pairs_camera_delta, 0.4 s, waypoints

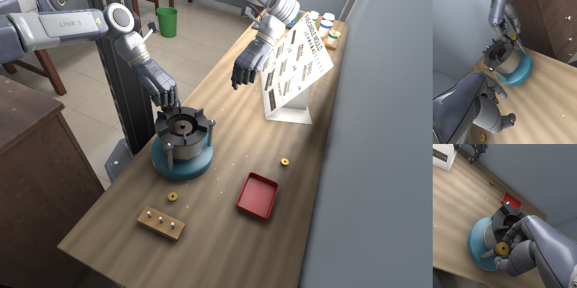R -154 -119 699, -10 63 77, 87 43 -24, 20, tips 15 23 124, 15 71 125, 6 44 74, -10 40 66, -21 39 59. L 80 -198 763, -10 63 77, 66 -54 52, 21, tips 15 -22 124, 15 -72 125, 6 -44 74, -10 -40 66, -21 -39 59. Base. Camera 649, 10 -63 -77

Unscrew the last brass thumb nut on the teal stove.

R: position x=+2 y=+0 z=+0 rotation rx=-2.9 ry=+16.5 rz=+20.3 grip=+1 thumb thumb_x=+1 thumb_y=+0 thumb_z=+0 index index_x=+0 index_y=+0 index_z=+0 middle middle_x=+0 middle_y=+0 middle_z=+0 ring ring_x=+0 ring_y=+0 ring_z=-1 little little_x=+0 little_y=+1 little_z=-1 | L: position x=+0 y=+0 z=+0 rotation rx=+0.0 ry=+0.0 rz=+0.0 grip=-1 thumb thumb_x=+0 thumb_y=+0 thumb_z=+0 index index_x=+0 index_y=+1 index_z=+0 middle middle_x=+0 middle_y=+0 middle_z=+0 ring ring_x=+0 ring_y=+0 ring_z=+0 little little_x=+1 little_y=+0 little_z=+0 | base forward=+0 left=+0 turn_left=+0.0
